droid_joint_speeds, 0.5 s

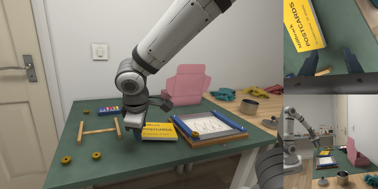R joints -36 4 134 -33 44 10, 397 143 90, 27 -27 -92, -72 58 -38, 48. Torso joints 377. Camera 28 327 376, 84 -41 -35, -43 -90 4

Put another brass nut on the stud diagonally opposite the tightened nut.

[-0.39, 0.23, -0.20, -0.36, 0.04, -1.26, 0.53, 0.000]
